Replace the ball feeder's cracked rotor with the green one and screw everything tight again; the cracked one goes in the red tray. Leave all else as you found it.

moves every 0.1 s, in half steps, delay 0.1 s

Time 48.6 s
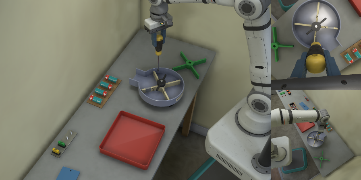C548 R517744541505599488408500460031e584663497

R439508617477564494500
R437510616476564498500
R436518617477564503500
R439530611479560504500
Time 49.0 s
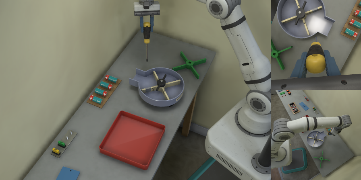C548 R505746565499595470400500504031e570683520

R452564585484546504500
R467600555490530504500
R484612524496514504500
R496606507
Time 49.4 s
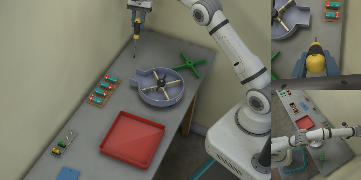C548 R496761580487592462405500533031e565701533

R499582499
R499554499
R500524500
hold
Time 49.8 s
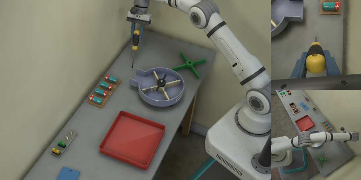C548 R496777581486591462406499533031e564704535

hold
hold
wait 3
R501498499
hold
